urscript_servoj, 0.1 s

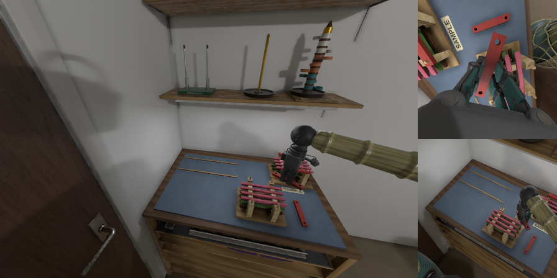R joints 122 79 62 122 -83 -90 4, 574 -433 195, -1 0 -100, -61 79 0, 21. Torso joints 671. Base. Camera 140 -11 694, 86 -9 -51, -11 -99 0
servoj([2.1217, 1.3704, 1.0881, 2.1276, -1.4488, -1.5745, 0.0741])
rq_move(206)
set_torso([0.671])
set_base([0.000, 0.000, 0.0000])

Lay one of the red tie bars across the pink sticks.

servoj([2.1131, 1.2859, 1.0869, 2.1104, -1.4299, -1.5333, -0.0458])
rq_move(215)
set_base([0.000, 0.000, 0.0004])
